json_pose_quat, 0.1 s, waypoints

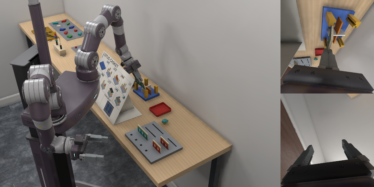R 369 -309 276, 97 24 -7, -24 97 5, 94. L 251 485 113, 54 -10 -83, 57 77 28, 4. Base. Camera 864 -1217 1238, -28 78 -56, 95 32 -2
{"right": {"position": [0.369, -0.309, 0.276], "rotation": [0.674, -0.070, 0.729, 0.102], "gripper": 0.094}, "left": {"position": [0.251, 0.485, 0.113], "rotation": [0.284, 0.335, 0.897, 0.048], "gripper": 0.004}, "base": [0.000, 0.000, 0.000]}

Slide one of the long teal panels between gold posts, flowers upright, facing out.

{"right": {"rotation": [0.673, -0.073, 0.728, 0.105]}, "left": {"position": [0.250, 0.482, 0.111], "rotation": [0.284, 0.332, 0.899, 0.042], "gripper": 0.000}}
